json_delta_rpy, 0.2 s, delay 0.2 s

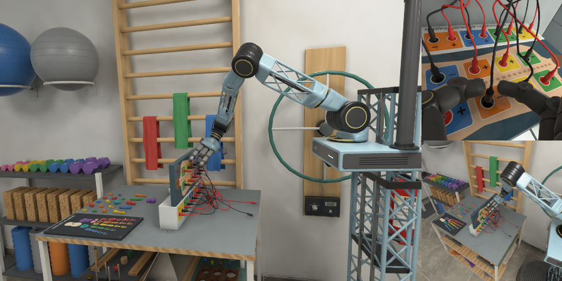R 758 -196 1043, 49 37 -79, -1 91 42, 15, tips 0 -21 158, 30 108 170, 0 18 160, -30 107 169. Camera 542 1211 1394, 10 -98 -15, -99 -10 -4

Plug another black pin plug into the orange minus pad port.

{"arm": {"grip": 0.04, "thumb": {"thumb_x": 0.0, "thumb_y": 5.6, "thumb_z": -0.2}, "index": {"index_x": 0.0, "index_y": 4.5, "index_z": -3.0}, "middle": {"middle_x": 0.0, "middle_y": -4.8, "middle_z": 0.0}, "ring": {"ring_x": 0.0, "ring_y": 2.7, "ring_z": -1.2}}}
